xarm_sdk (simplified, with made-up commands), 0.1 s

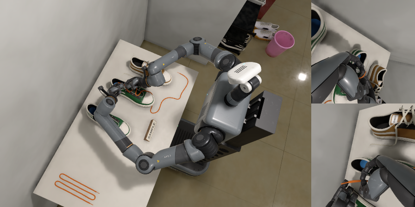R 577 9 145, 67 68 -29, 26 -58 -77, 0, tips 17 39 108, 24 50 110, 6 45 64, -13 42 57. L 595 20 184, -29 -94 -16, -50 1 87, 4, tips 18 -32 108, 25 -61 109, 6 -44 75, -13 -40 67. Base. Camera 324 526 1452, 3 -35 -93, -92 -38 11
right.set_servo_cartesian([576.6, 9.3, 145.4, -110.9, -34.2, -32.2])
right.set_gripper_position(0)
right.move_thumb(17.2, 38.9, 108.4)
right.move_index(24.2, 50.5, 109.9)
right.move_middle(5.6, 44.9, 63.7)
right.move_ring(-13.4, 41.7, 57.3)
left.set_servo_cartesian([594.7, 19.6, 184.1, 100.2, -28.0, -21.8])
left.set_gripper_position(34)
left.move_thumb(17.6, -31.9, 107.7)
left.move_index(25.2, -60.6, 108.8)
left.move_middle(5.6, -43.8, 74.7)
left.move_ring(-13.1, -40.1, 67.0)
base.move(0.0, 0.0, 0.0)

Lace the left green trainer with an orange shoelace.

right.set_servo_cartesian([564.4, 7.1, 142.1, -119.8, -28.6, -36.5])
right.move_thumb(18.1, 45.2, 105.9)
right.move_index(24.2, 43.9, 105.5)
right.move_middle(5.6, 45.1, 63.7)
right.move_ring(-13.4, 42.0, 56.9)
left.set_servo_cartesian([576.7, 44.8, 171.7, 104.6, -17.4, -24.5])
left.set_gripper_position(33)
left.move_thumb(17.7, -32.0, 107.7)
left.move_index(25.3, -60.5, 109.2)
left.move_middle(5.6, -43.9, 74.8)
left.move_ring(-13.2, -40.0, 67.0)
base.move(-0.1, 0.0, 0.0)
